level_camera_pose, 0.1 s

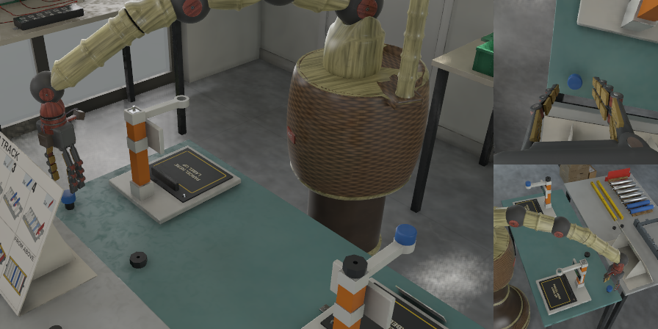R -488 951 1377, 1 100 0, 83 -1 -56, 74. Base. Camera 1050, 1 55 84, 100 -1 0
R378738594501600500583499444074 B500500500

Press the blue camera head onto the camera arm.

R378741594501600500583500444074
